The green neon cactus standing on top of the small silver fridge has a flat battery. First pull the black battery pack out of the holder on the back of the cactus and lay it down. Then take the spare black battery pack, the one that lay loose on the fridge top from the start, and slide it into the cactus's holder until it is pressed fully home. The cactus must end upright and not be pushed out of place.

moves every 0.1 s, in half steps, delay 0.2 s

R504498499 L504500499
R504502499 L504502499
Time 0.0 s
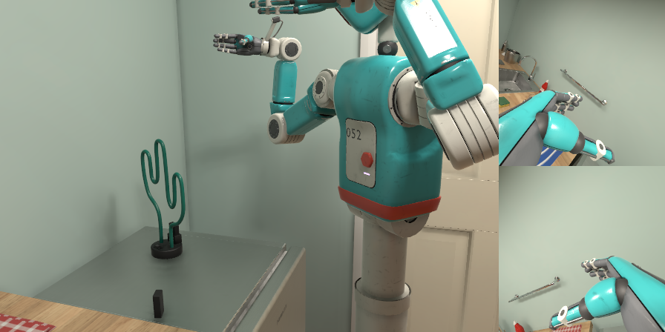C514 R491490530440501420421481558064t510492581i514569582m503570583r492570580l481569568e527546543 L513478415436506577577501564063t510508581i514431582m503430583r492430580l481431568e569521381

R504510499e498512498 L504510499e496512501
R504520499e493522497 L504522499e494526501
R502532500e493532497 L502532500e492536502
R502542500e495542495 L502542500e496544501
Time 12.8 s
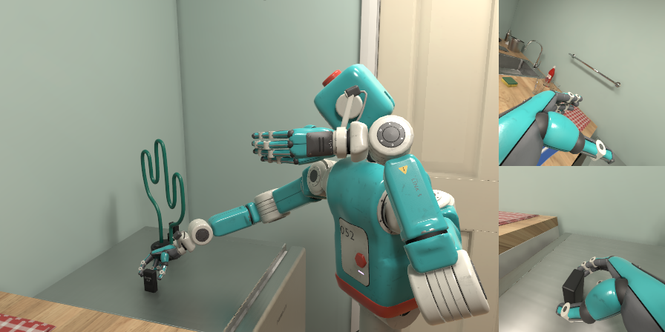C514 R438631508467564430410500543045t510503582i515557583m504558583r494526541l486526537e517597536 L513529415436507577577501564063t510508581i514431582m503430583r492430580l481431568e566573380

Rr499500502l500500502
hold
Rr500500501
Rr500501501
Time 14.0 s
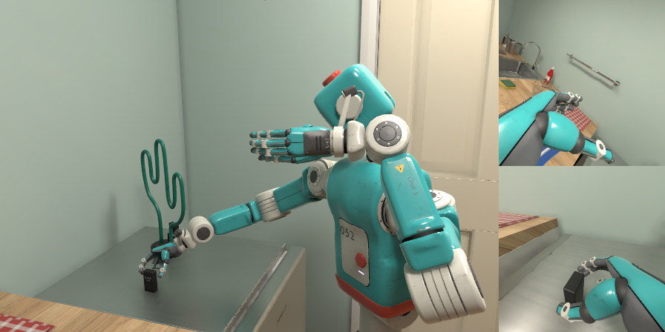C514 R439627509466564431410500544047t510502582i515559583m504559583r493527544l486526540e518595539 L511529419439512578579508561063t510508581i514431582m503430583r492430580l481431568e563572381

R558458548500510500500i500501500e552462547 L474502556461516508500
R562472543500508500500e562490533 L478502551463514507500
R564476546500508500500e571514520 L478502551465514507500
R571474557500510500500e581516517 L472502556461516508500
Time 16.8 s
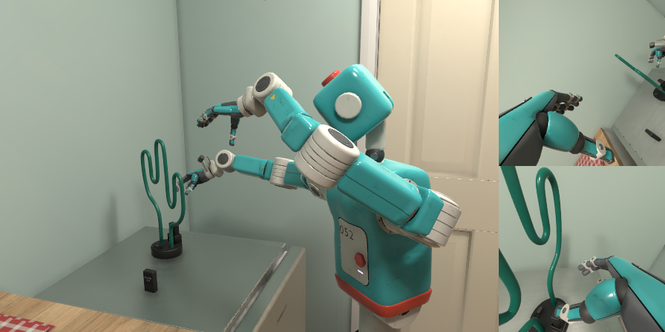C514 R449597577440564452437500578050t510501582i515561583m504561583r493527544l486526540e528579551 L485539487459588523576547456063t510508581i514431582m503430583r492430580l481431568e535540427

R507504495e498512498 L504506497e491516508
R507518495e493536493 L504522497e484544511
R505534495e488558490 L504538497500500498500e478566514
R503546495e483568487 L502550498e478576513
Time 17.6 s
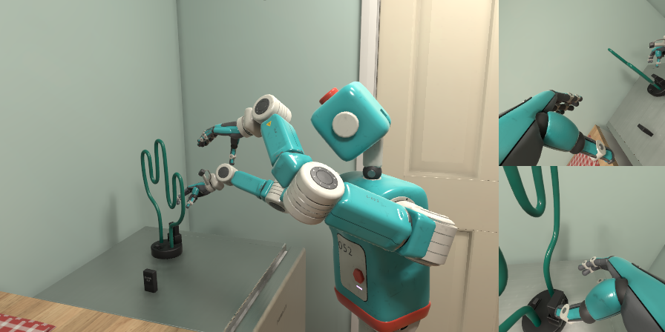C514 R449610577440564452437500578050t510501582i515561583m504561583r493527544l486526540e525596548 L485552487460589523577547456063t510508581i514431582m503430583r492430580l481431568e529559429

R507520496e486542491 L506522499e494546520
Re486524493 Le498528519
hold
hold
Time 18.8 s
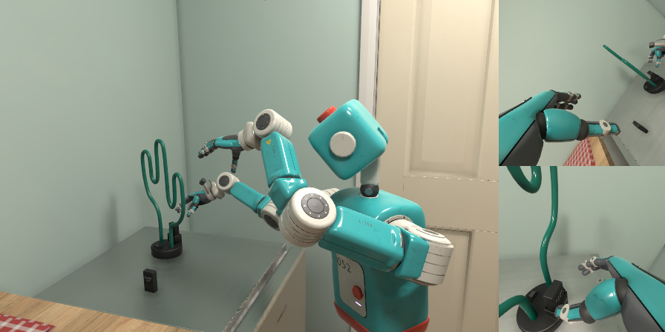C514 R450614577440564452437500578050t510501582i515561583m504561583r493527544l486526540e523605546 L485556487460589523577547456053t545479577i516417575m503416579r491422577l480429566e528567432

Lt485473484m500492493l495493493
Lt492490493i500498498r499495495
Lt495495497i500498497m500497497l499498497
Lr500499499
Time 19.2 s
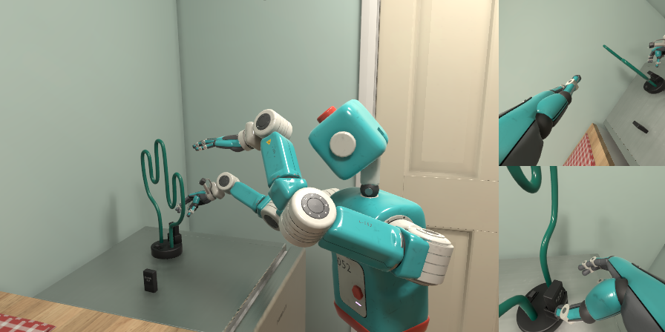C514 R450614577440564452437500578050t510501582i515561583m504561583r493527544l486526540e523605546 L485556487460589523577547456020t540434550i518407566m502400569r489406565l474421559e528567432

Re504490507 Lt497499501i500499498
Lt498500500l500500499
Re508484511 Lt499500500i500498498
Ll499498498
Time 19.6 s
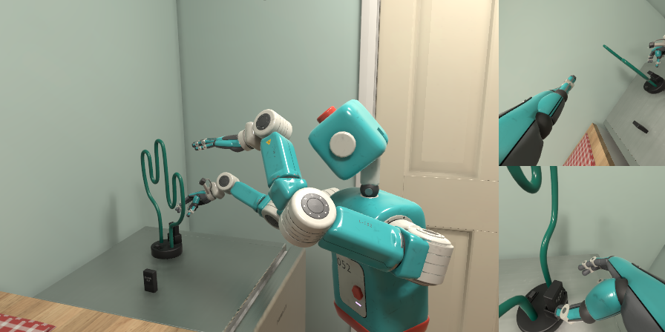C514 R450614577440564452437500578050t510501582i515561583m504561583r493527544l486526540e524604547 L485556487460589523577547456019t537432549i517407566m502399567r488405564l474421559e528567432

Re505488505
Li500499498
hold
hold
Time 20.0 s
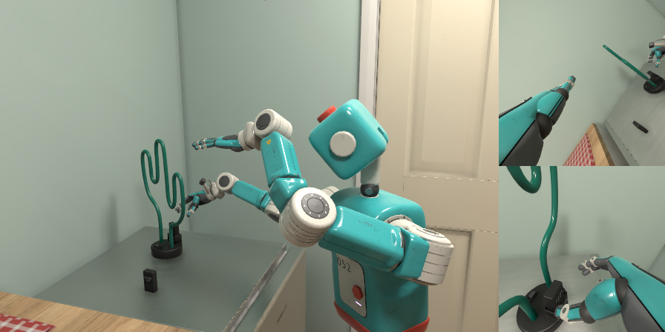C514 R450614577440564452437500578050t510501582i515561583m504561583r493527544l486526540e525602549 L485556487460589523577547456020t536432549i518405564m502399567r489405564l474420558e528567432

R493514487500496500500t500504500i500497500m500498500r500500499 Li500499499
R484530479500490500500t501515499i500492500m500492499r500500498l500500499
R479536476500488500500t500509500i500495500m500495500r500500499
R481534477500490500500t501518497i499490499m500490498r500500498l500500498 Li500499499
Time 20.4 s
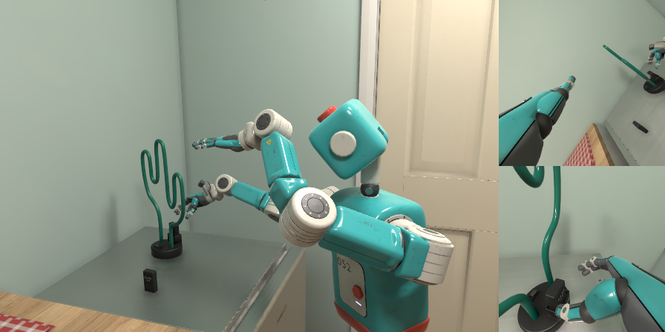C514 R447618575442564450435500576042t510506582i515557583m504558582r493527543l486526539e523602548 L485556487460589523577547456020t536432549i517405564m502399567r489405564l474420557e527567432

R486528478t500493500i500502500m500502500r500500501l500500501
R490520482l500500501
R497510486i501506500
hold
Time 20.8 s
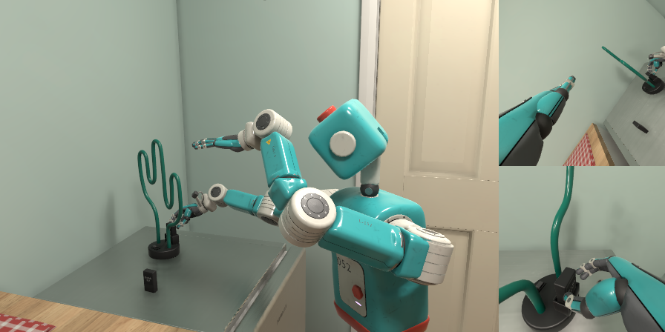C514 R443624571445564447431501573037t510509582i515555583m504555582r493527543l486526539e518602545 L485556487460589523577547456020t536432549i518404563m502399567r489405564l474420557e528567432

R507498495i500501500
Rt500507500i500493500m500494500
Rt500513500i500487500m500488500
Rt500504500i500495500m500495500
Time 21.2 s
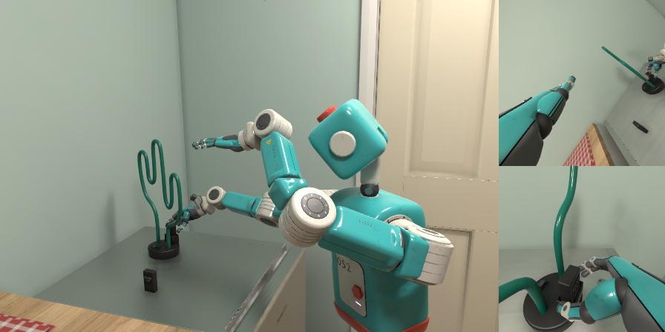C514 R443625571445564447431501573040t510506582i516556583m504556582r493527544l485526539e518603545 L485556487460589523577547456020t536432549i518404563m502399567r489405564l474420557e528567432

Rt501513498i499495499m500495499r500500499l501500499
Rt503530488i498487496m499489495r500500498l501500498
Rt506541474i498478492m499480490
Rt506539474i498476491m499480490r500500498l500500498
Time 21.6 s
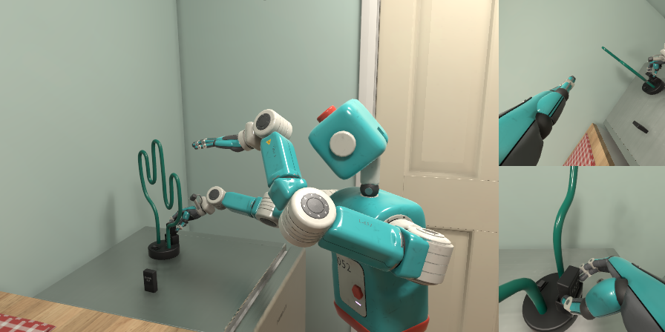C514 R442625571445564447431501573026t510514582i515550582m504549582r493527543l486526538e518603545 L485556487460589523577547456020t536432549i518404563m502399567r489405564l474420557e528567432

Rt507540472i497473489m499475488r500500498
Rl500500498
Rr500500498
Rt507539474i497474490m499476488
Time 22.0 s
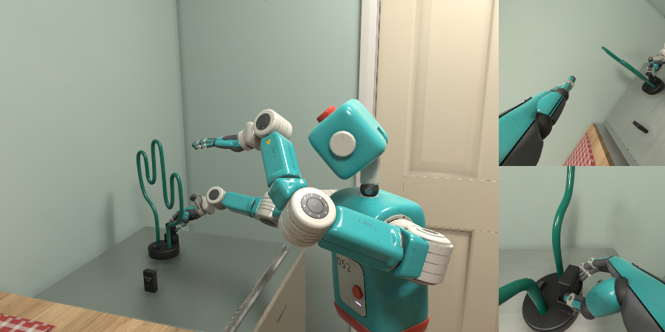C514 R442625571444564447431501573024t510516582i516550583m504549583r493527540l486526536e518603545 L485556487460589523577547456020t536432549i518404563m502399567r489405564l474420557e528567432

R509498492500498500500t506535480i497479493m499481491r500500498l500500498
R514498479500494500500t505531485i498482495m499483493
R523500461500490500500t504527488i500483495m500485494r500501499l500501499
R532500445500484500500t504526489m501484494
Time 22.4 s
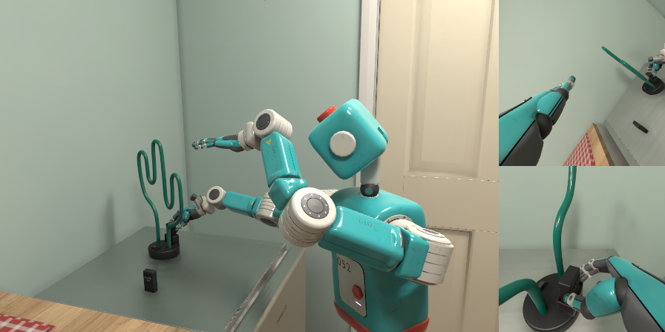C514 R443625569445564446430500571025t509515582i514550583m503549583r494527538l486526534e520604545 L485556487460589523577547456020t536432549i518404563m502399567r489405564l474420557e528567432

R537500438500480500500m500485494
R536498436500480500500t503527488r500501499
R536498436500480500500t504531485i497481494m499483493e538520505
R536498434500480500500t505534482i497479493m499481492
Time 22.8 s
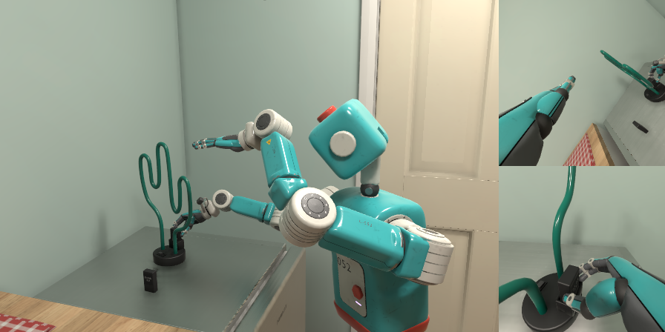C514 R449625558452564440422500562025t510515582i516550583m504549582r494528537l486527534e530611547 L485556487460589523577547456020t536432549i518404563m502399567r489405564l474420557e527567432

R534498434498480500500t505535480i498478492m500480491
R532500435498480500500t506537478i499477491m500479490
R532498436500480500500t506537477i498476491m499478489
R532496436500482500500t506535479i494478492m494479489
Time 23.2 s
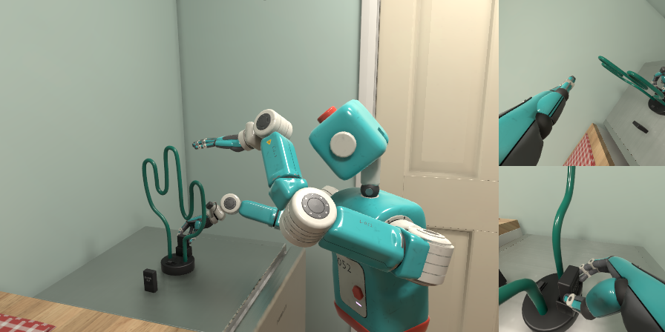C514 R456625544461564434414500550024t509515582i519549583m509549583r494528537l486527534e537615547 L485556487460589523577547456020t536432549i518404563m502399567r489405564l474420557e528567432

R532498436500482500500t509531484i493482494m494482492
R532498435500480500500t513526488i496484495m495484493
R530498435500480500500t514526489m496483492
R530496435500480500500m498484493
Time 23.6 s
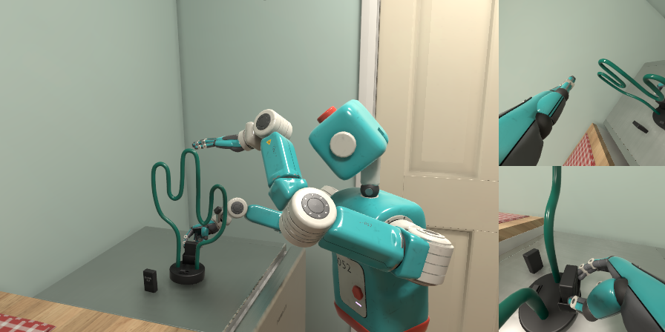C514 R463625531471565429407500538024t507515581i516550583m505549583r494528537l486527534e542618546 L485556487460589523577547456020t536432549i518404563m502399567r489405564l474420557e528567432

R530498437500480500500t507532485i498480494m499483493
R530498437500480500500t503527489i499485496m500488495
R530498437498482500500t502530487i498483496m500487495 L502502500
R530498435498482500500t502528488i498485496m500488495 L491514506500500502500e498504502
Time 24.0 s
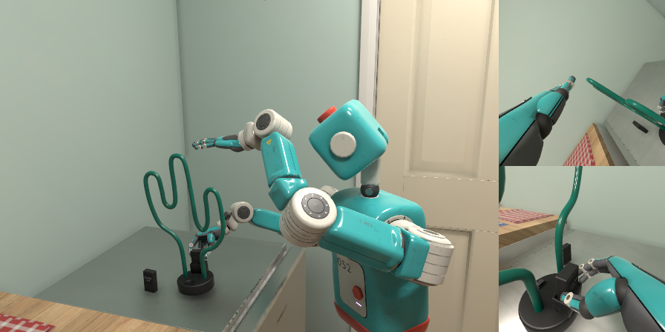C514 R469625517481565426403500524025t513514582i516549583m504547582r494528537l486527534e544619545 L485556487460589523577547456020t536432549i518404563m502399567r489405564l474420557e528567432

R529498439500482500500t503526490i499486496m500489495 L480526512e498504502
R525498450500484500500t503524491 L478530513e498504502
R519498462500488500500 L484528511e498504502
R512496477 L493526505e498506498
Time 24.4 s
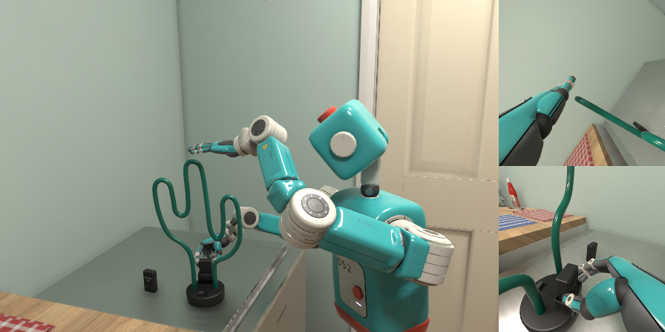C514 R475625505491564424401500512025t510514582i516549583m504548582r494528537l486527534e545620544 L481561489459588523576547456020t536432549i518404563m502399567r489405564l474420557e527568432

R507496493500498500500 L498524502e499506494
L502524500e498504492
L504520497e500506488
L505512497502500500500r500501501
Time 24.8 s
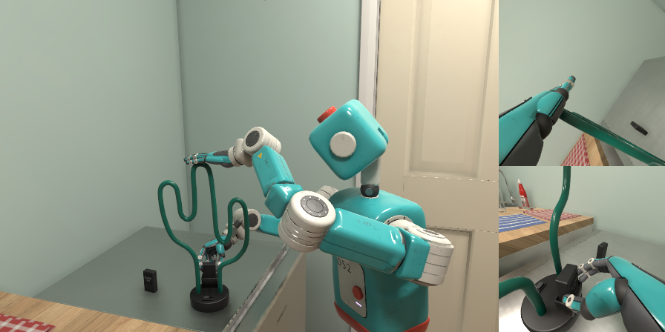C514 R476625502493564424400500509025t510514582i516549583m504548582r494528537l486527534e545620544 L480567491459588523576547456020t536432549i518404563m502399567r489405564l474420557e527569430

Rt505525491 L504506499r500501501
Lr500503504
L502504500
hold
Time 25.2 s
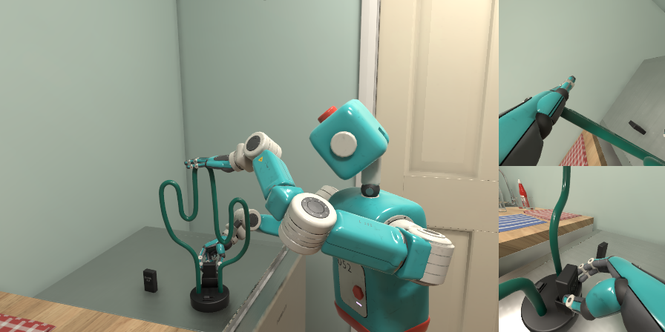C514 R476625502493564424400500509025t509514582i516549583m504548582r494528537l486527534e545620544 L480568491459588524576548456020t536432549i518404563m503399567r488403562l474420557e527569430

hold
Lr500502502
Rt506526490
R500496500 Lr501502503
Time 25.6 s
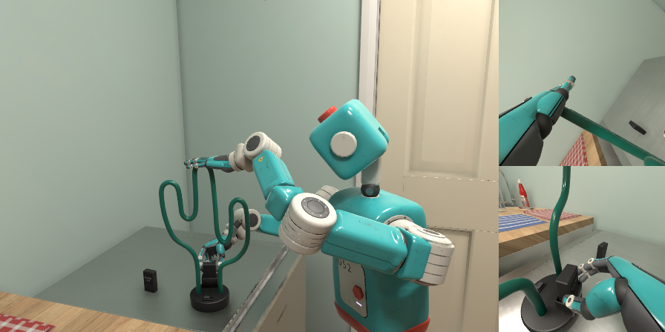C514 R476625502493564424400500509025t509514582i516549583m504548582r494528537l486527534e545620544 L480568491459588524576548456020t536432549i518404563m503399567r488403563l474420557e527569430

R498496502 Lr501502504
Rt506528489i498485496m500488496
Rt506524490i497480494m500497500
Rt507526489i497475493m500496500 Lm499501501
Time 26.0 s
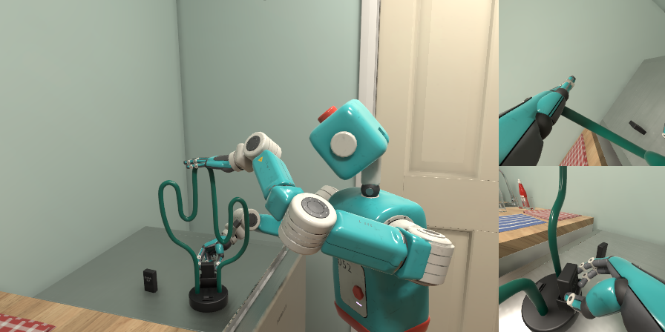C514 R476625502493564424400500509018t509517582i517552583m504537578r494528537l486527534e544620544 L480568490459588524576548456020t536432549i518404563m503399567r487401561l474420557e527569430

Rt506524491i497479495 Lr502505506
Rt503511497i498491499m500499500
Rt500499500i498500500m500503500 Lr502505506
Rt500497500i500502500m500505501 Lr502505506
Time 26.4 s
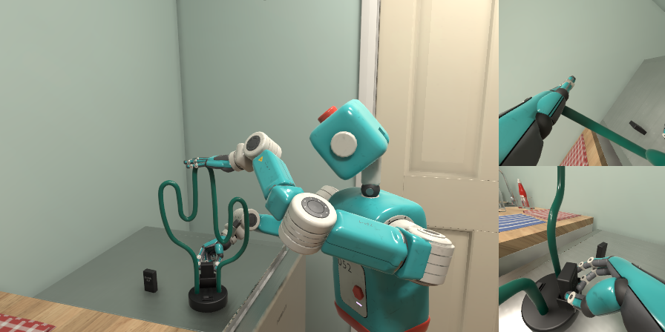C514 R475625502493564424400500509016t509518582i517553583m504534578r494528537l486527534e544620545 L480568491459588524576548456020t536432549i518404563m503399568r488403563l474420557e527569430

Rt500496500i500504500m500507501 Lr502505506
Rt501487500i499512499m500516503r500499502l500499501
Ri499509499m500517503r500499504l500499502
Rt501492500i499501500m500513503 Lr501505506
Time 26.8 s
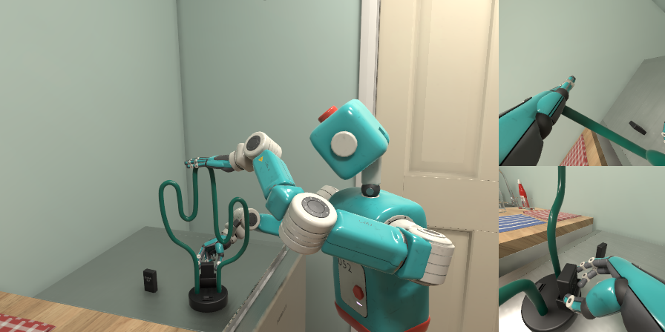C514 R476624503493564424400500509030t509511582i517559583m504543580r494528537l486527534e544620545 L480568491459588524576548456020t536432549i518404563m504399567r489403563l474420557e527569430

Ri500495500m500507501l501500504 Lm498500501
Rm500504501r500499503 Lr501505506
Rr500499502 Lm498500500
Rr500500501l500500501 Lm498502502
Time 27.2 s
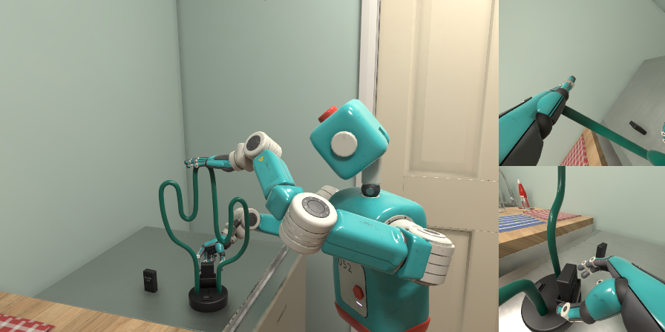C514 R476624502493564424400500509045t510503582i516559583m504557583r494527541l486526538e544620545 L480567491458588524576548456020t536432549i518404563m503398567r489403563l474420557e527569430

Rr500500501 Lm498503503r501506507
Lm498503503
Lm498499498r501507507
Lr501506506
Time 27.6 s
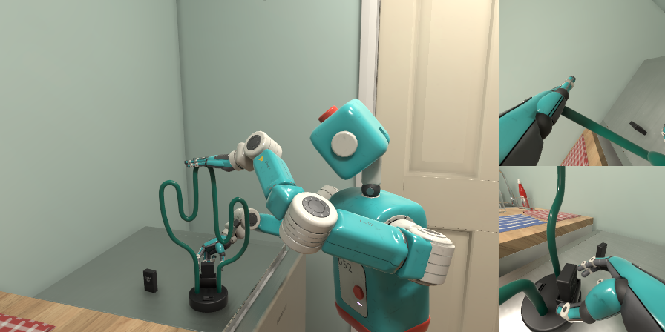C514 R476624502493564424400500509045t510503582i516558583m504558583r494526543l486526539e544620545 L480567491458588524576548456019t536432549i518404563m503401570r488404564l474420557e527569430

Lm498498497
Lm498499497r501504503
R504500497
Lm498499498
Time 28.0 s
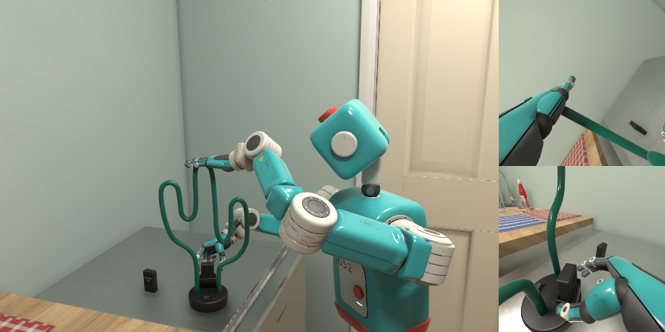C514 R475624502493564424400500509045t510503582i516558583m504558583r494526543l486526539e544620545 L480567491458588524576548456020t536432549i518404563m503399568r488407567l474420557e527569430

Lm498502501
Lm498500499r502502502
Lm498502501r502501502
R502498500500496500500m500501500 Lm498500498
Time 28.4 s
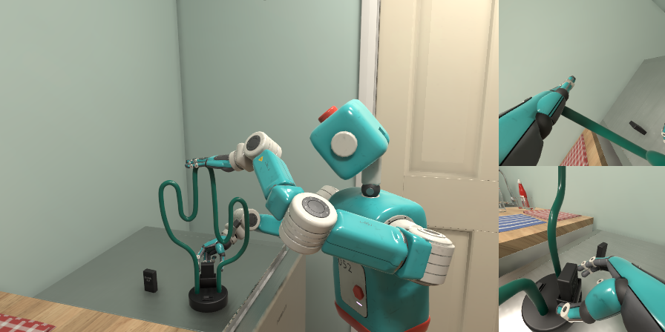C514 R476625502493564424400500509045t510503582i516558583m504558583r494526543l486526539e544620544 L480568491459588524576548456020t536432549i518404563m503399567r488408567l474420557e527569430

R498498498500488500500 L500506502m498502500r502501502
R495498497500482500500 L499506506m498499497r502501502e502494508
R495500495500480500500 L498506509m498500497r501501501e504490507
R499498494500484500500t500503500i499499500m500499500 L500506508m499498495e502492510
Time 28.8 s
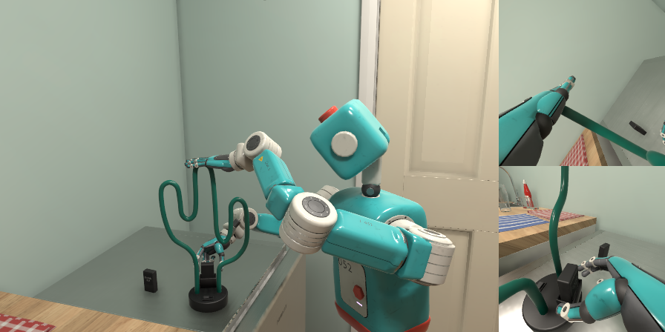C514 R475625502499564423400500502046t510503582i516558583m504559583r494526543l486526539e542619545 L480568491459588524576548456020t536432549i518404563m502399567r489404564l474420557e527569430

R500498492500486500500t501511500i499495500m500494499r500500499l500500499 L500506508m500499498r500503504e502494510
R500498492500490500500t500501500i499500500m500499500r499500500l500499500 L499506506m501498499r499504505e502496510
R501498494t500497500i500501500 Lm501501504
Rr500500501l500500501 Lm501502504r498504504
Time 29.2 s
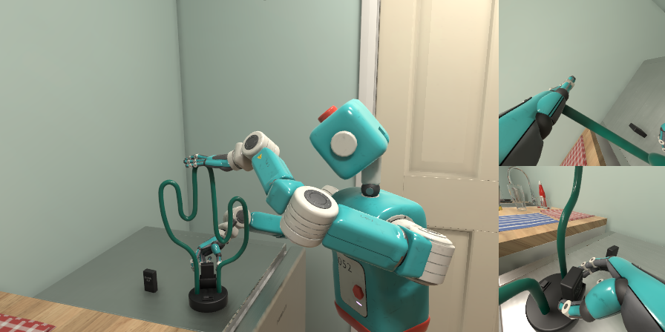C514 R474625501507564424400500491037t510509582i515556583m504555583r493526543l486526539e539618546 L479568493459588524576548456021t536432549i518404563m502397563r490402562l474420557e528566431

Lm501503504
Lm501503504
Lr499503503
Lm500502502r500504503
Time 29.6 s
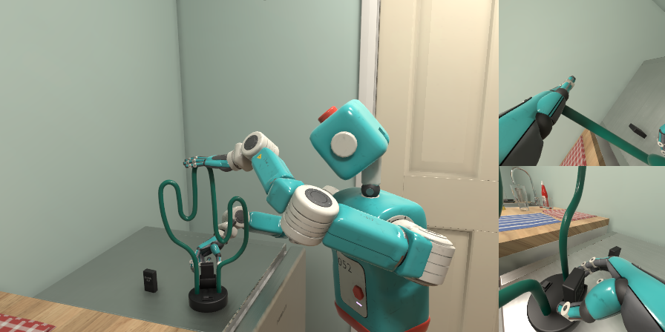C514 R474625501507564424400500491044t510504582i515557583m504558583r493526544l486526540e538618546 L479568493459588524576548456021t536432549i518404563m503398566r488405565l474420557e528566432

Lm499502503
Lr500502502
Rt500507500i500493500m500492500
Rt500511500i500489500m500488500 Lm499503504r500500501
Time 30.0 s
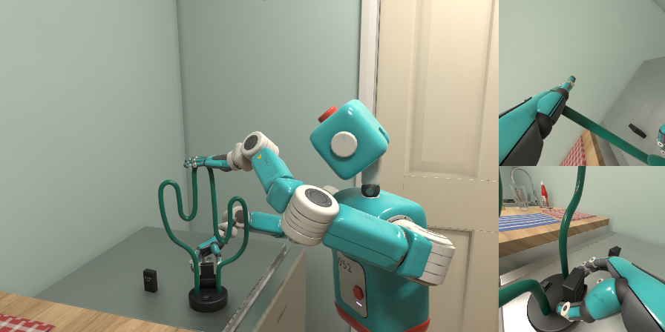C514 R474625501507564424400500491044t510504582i515557583m504558583r494526544l486526540e539618546 L479568493459588524576548456021t536432549i518404563m503397566r488408567l474420557e528566432

Rt500511500i500489500m500489500
Rt500504500i500494500 Lr501500500
Rt501512497i499493498m500493497r500500499l500500499 Lm499504504r501500500
Rt503530488i498484495m500485493r500500498l500500498 Lm499504505r501499500
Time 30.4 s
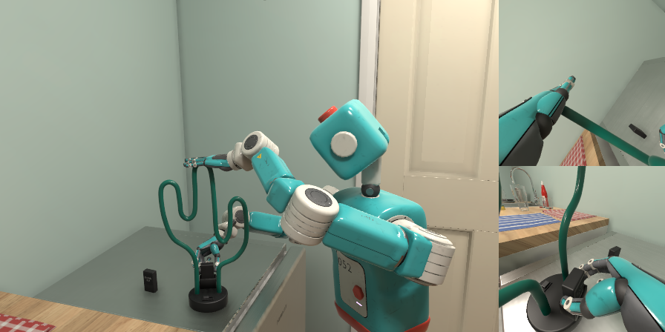C514 R474625501507564424400500491028t510511583i516549583m504549584r494526544l486526540e538618546 L479568493459588524576548456021t536432549i518404563m503397566r488407567l474420557e528566432

Rt506542474i498476490m499478488 Lm499503503r501499499
Rt506542472i498476489m499477487r500500498l501500498 Lr500499499
Rt507543470i499473488m498475486r500500498 L502506500m498503503
Rt507542471i500474488l501500498
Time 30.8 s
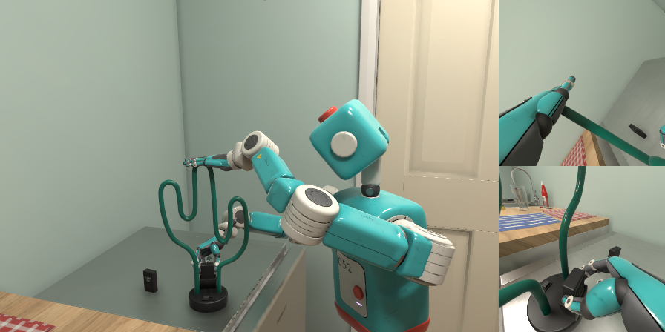C514 R474625500507564424400500491025t510513582i513548583m505548583r494526542l486526538e539618546 L479568493459588524576548456020t536432549i518404563m503399567r488405565l474420557e528566432

Rt506540475i499476490m499477489r500500498 Lm498503503
Rt504536481i499481493m499481491l500500498 Lm498502501r501500500
Rt502528489i500485496m499485495r500500498
R502496500t501518495i500490498m499490497
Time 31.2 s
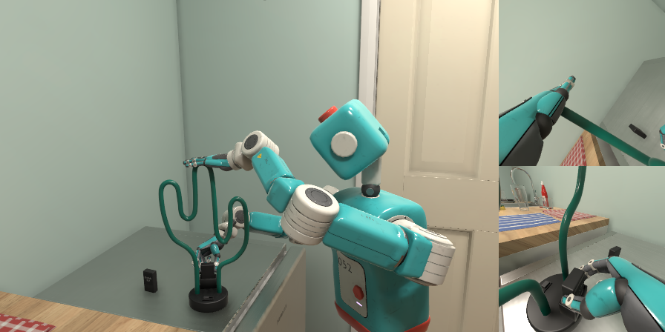C514 R474625500507564424400500491025t510513582i515547583m504547583r494526539l486526535e538618546 L479568494459588524576548456020t536432549i518404563m503400569r488404564l474420557e528566432

R504488499t500514497i499493499m499492498l500501499 Lm499501500r502500500
R504480497t500510498i499494499m500494498r500501499 Lm499501500
R504474499t501510498i500495499 Lm499501500
R504472501t504511498r500501500e491484508 Lm499501499
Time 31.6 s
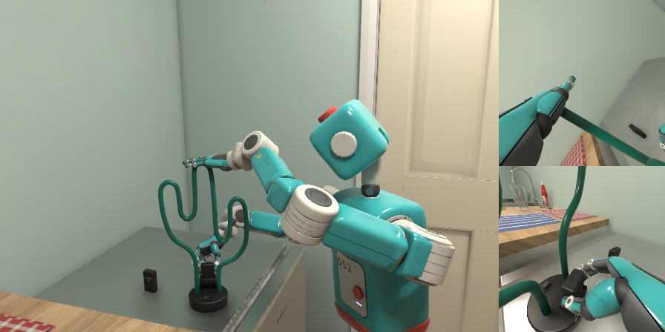C514 R474623500507564424400501491027t508511582i516548583m503548583r494526538l486527534e538617546 L479568493459588524576548456020t536432549i518404563m503400569r488404563l474420557e528566432

R504470501t505520495i499490498m500490497l500500501 Lm498500498r502501501
R502468502t507533486i498483494m500483492 Lm498499497r502501502
R502466500t509542473i497479490m499475486 Lm498499496
R504474497t500493502i501507502m500501500r500500501l500500501 Lm498498496
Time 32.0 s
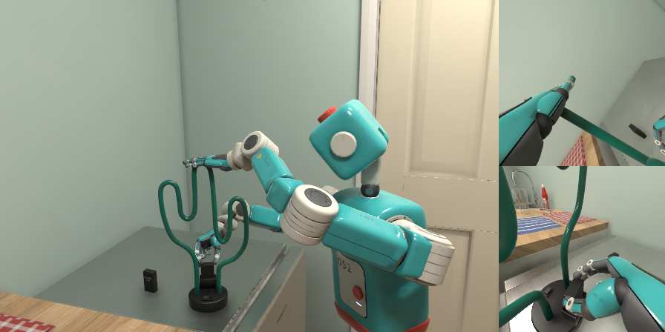C514 R474618501507564424400500491007t510524580i515538581m504544582r494527538l486527535e537615547 L479568494459588524576548456020t536432549i518404563m503399568r488404563l474420557e528566432

R504486497t498483507r500499505l500499504 Lm499498496r502501502
Lm500500498
R502498500m500505502l500500502
Rr500500502l500500501 Lm500500499r501503504
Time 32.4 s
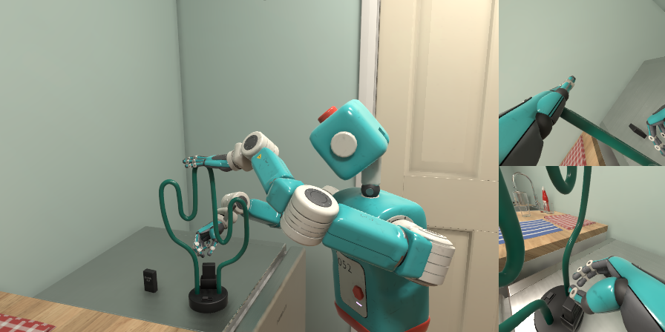C514 R474614500507564424400500491014t510520582i516544583m504544582r494526542l486526538e536613548 L479568493459588524576548456021t536432549i518404563m502397564r489402561l474420557e528566432

Lm501500501
L504498499500500500500m501501503r500504505
hold
Lm500501503r500504504
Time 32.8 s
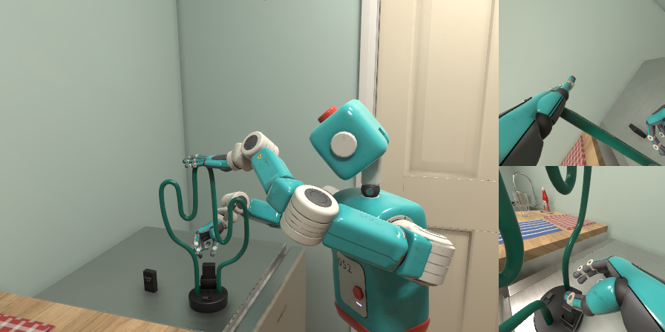C514 R474614500507564424400500491018t510517582i516545583m504545583r494526544l486526539e536613548 L479568493459588524576548456021t536432549i518404563m503398565r489402562l474420557e528566432

Lm500501502r500504504
Lm500500501r499503503
Rt500496500i500504500m500504500 Lr499503503
Rt500487500i500513500m500513500 Lr500502502
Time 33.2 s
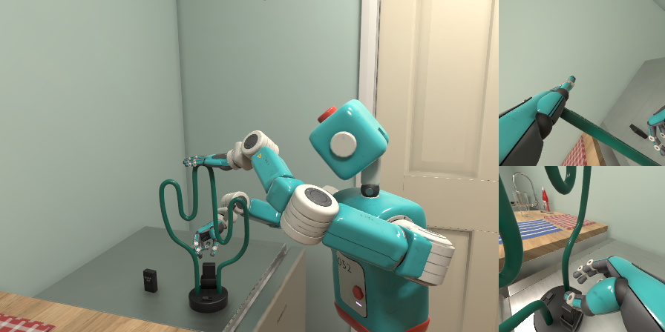C514 R474614500507564424400500491018t510517582i516545583m504545583r494526544l486526539e536613548 L479567493458588524576548456020t536432549i518404563m503399567r489405565l474420557e528566432

Lr500502501
Lm500502502r500502501
Ri500503500 Lr500502500
Lm500500499r500501500
